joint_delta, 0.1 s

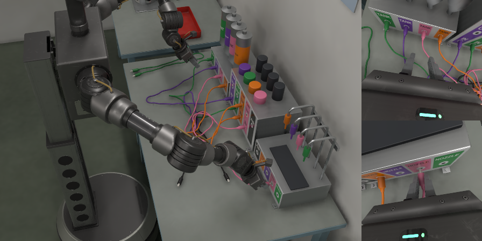R joints 83 53 -120 81 -23 -16 -64, 655 -462 57, 58 0 -81, 0 -100 0, 15. L joints 99 33 -121 121 -59 -40 -8, 554 232 159, 57 0 -82, 0 -100 0, 34. Torso joints 787. Base. Camera 108 -1380 1420, 16 69 -70, 97 -23 -1

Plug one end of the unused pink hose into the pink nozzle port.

R496498501489511503495485 L499500500497502501497500 B500500500
